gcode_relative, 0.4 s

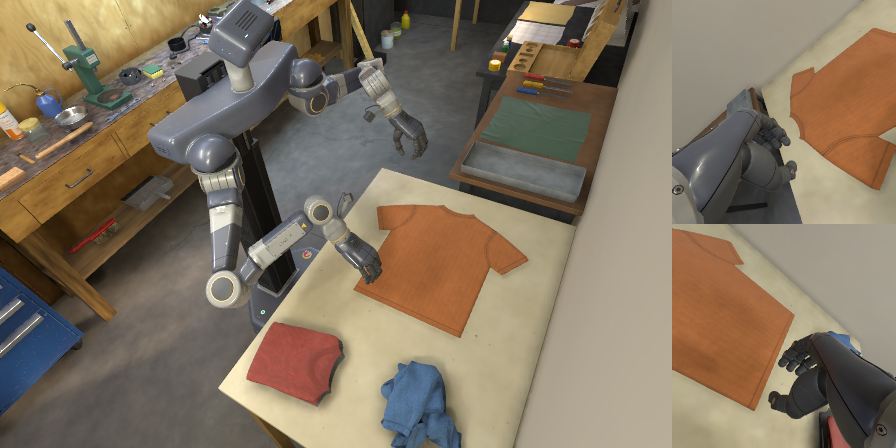R 468 -149 912, 0 0 -100, 100 1 0, 38, tips 15 21 124, 21 74 125, 4 75 125, -12 76 122, -28 78 109. L 416 244 1017, 0 0 -100, -100 0 0, 26, tips 16 -30 123, 21 -69 125, 4 -73 125, -12 -76 122, -27 -78 109. Base. Camera 823 -708 1859, -41 53 -75, 85 51 -10

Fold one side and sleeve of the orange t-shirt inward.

T1 G91 G1 X-1.0 Y-0.2 Z-21.2 A0.0 B0.0 C0.0 S41.6
T2 G91 G1 X-12.5 Y-31.8 Z-58.3 A0.0 B0.0 C0.0 S41.5
T2 M100 (thumb) -0.3 2.1 0.0
T2 M100 (index) 0.0 -1.5 0.0
